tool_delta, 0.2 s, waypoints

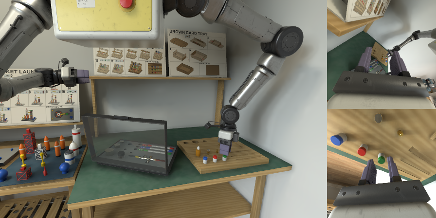R 291 348 703, 0 100 0, 57 0 82, 30. L -386 32 848, 91 0 41, 35 -50 -79, 47. Base. Camera 422, 0 22 98, 100 -2 0

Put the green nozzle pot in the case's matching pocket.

R500500518500500500500 L500500500 B500500500
